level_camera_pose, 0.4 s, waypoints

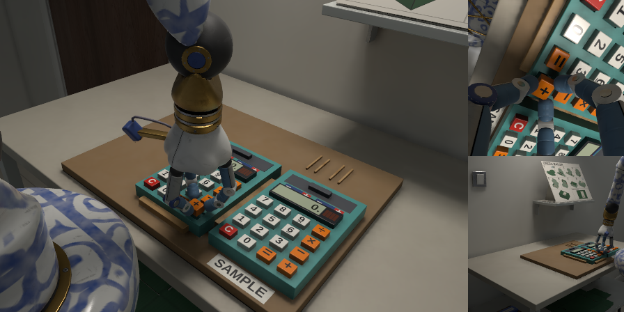R -38 386 462, -3 99 13, 64 -9 76, 20, tips 0 -18 146, 15 9 147, -16 9 146. Base. Camera 1252, 3 55 84, 100 -5 0
R490596365497599513564491576020t500500500i500500500m500500500 B500500500

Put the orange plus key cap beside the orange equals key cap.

R490597365498599513562491578006t500506497i491495496m509496495
